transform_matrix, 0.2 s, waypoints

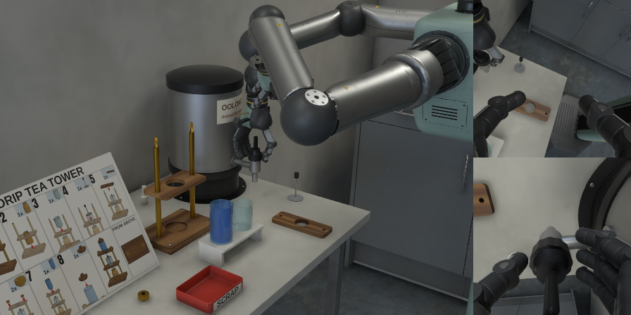R 585 46 912, 1 0 -100, 100 -7 1, 49, tips 0 -34 145, 23 32 147, 0 33 147, -23 32 146. L 405 183 1152, -1 -76 -65, -95 -19 24, 54, tips 0 37 145, 23 -99 132, 0 -35 147, -23 -99 132. Base. Camera -279 1543 1594, 49 -79 -37, -85 -53 1
right matrix: 0.072 0.997 0.010 0.585 0.997 -0.072 0.002 0.046 0.002 0.010 -1.000 0.912; gripper: 0.049; thumb: 0.000 -0.034 0.145; index: 0.023 0.032 0.147; middle: 0.000 0.033 0.147; ring: -0.023 0.032 0.146
left matrix: 0.306 -0.952 -0.010 0.405 -0.623 -0.192 -0.759 0.183 0.720 0.239 -0.652 1.152; gripper: 0.054; thumb: 0.000 0.037 0.145; index: 0.023 -0.099 0.132; middle: 0.000 -0.035 0.147; ring: -0.023 -0.099 0.132
base: 0.000 0.000 0.000

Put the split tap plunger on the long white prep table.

right matrix: 0.237 0.972 0.011 0.585 0.972 -0.237 0.002 0.045 0.005 0.010 -1.000 0.911
left matrix: 0.306 -0.952 -0.010 0.405 -0.623 -0.193 -0.758 0.183 0.720 0.238 -0.652 1.152; index: 0.023 -0.103 0.128; ring: -0.023 -0.103 0.128
